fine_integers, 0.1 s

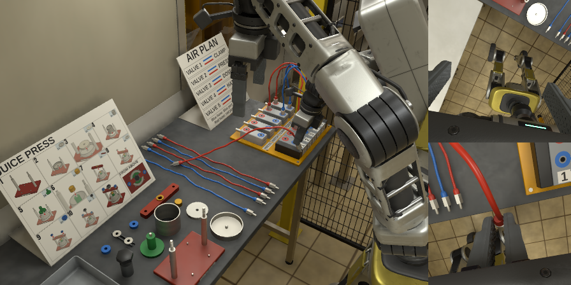R 319 -279 152, 17 -4 -98, -24 -97 -1, 11. L 361 181 564, 0 0 -100, 0 -100 0, 110. Base. Camera 183 828 952, 28 -75 -60, -93 -36 0
31917,-27892,15224,30913,-3834,2737,1148,36076,18149,56353,31404,22,-5,11000,0,0,0

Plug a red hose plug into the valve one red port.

31057,-33478,14096,31038,-3686,4512,0,36077,18153,56349,31413,21,4,11000,2,9,-1
